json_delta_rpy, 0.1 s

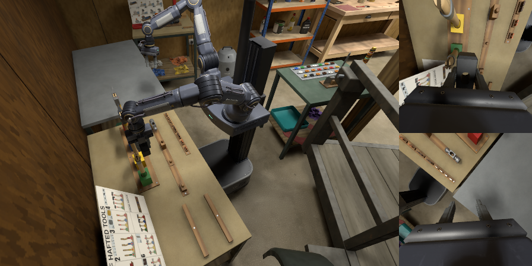R 374 -428 1081, 13 12 -98, 71 -71 0, 49. L 609 172 1015, 0 0 -100, -100 0 0, 38. Base. Camera 622 800 1746, -30 -60 -74, -89 45 -1

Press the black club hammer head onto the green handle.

{"left": {"position": {"x": 3.4, "y": 0.1, "z": -0.2}, "grip": 0.25}}
